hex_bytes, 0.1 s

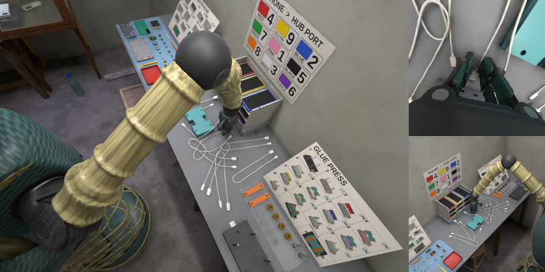R 200 922 552, 3 100 2, -57 0 82, 25. Base. Camera 943, 9 87 48, 100 -10 0

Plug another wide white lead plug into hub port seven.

81C7FC7ED800800800C68800800800
